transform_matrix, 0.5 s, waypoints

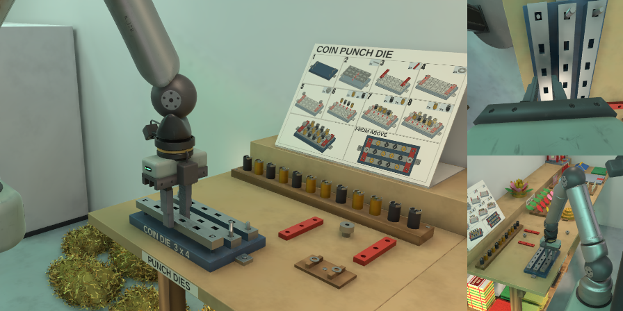R 341 -243 50, 0 0 -100, 100 -1 0, 26. Base. Camera -116 -861 405, 67 69 -29, 72 -69 1
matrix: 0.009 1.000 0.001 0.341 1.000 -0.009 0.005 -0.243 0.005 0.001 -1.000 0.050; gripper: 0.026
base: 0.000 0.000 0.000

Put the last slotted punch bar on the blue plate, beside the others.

matrix: 0.000 1.000 0.004 0.342 1.000 0.000 0.001 -0.243 0.001 0.004 -1.000 0.041; gripper: 0.000
